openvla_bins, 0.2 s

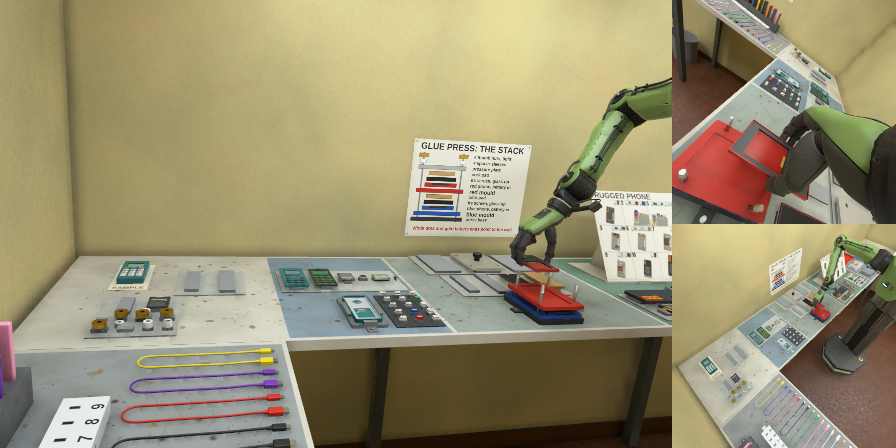R 514 94 1316, -6 97 23, -98 -2 -18, 58, tips 16 10 124, 23 83 125, 6 82 125, -10 43 56. Base. Camera 478, 7 -97 -23

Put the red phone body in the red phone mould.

139 132 110 127 121 129 115 128 128 128 128 128 128 128 128 128 128 128 128 128 128 128
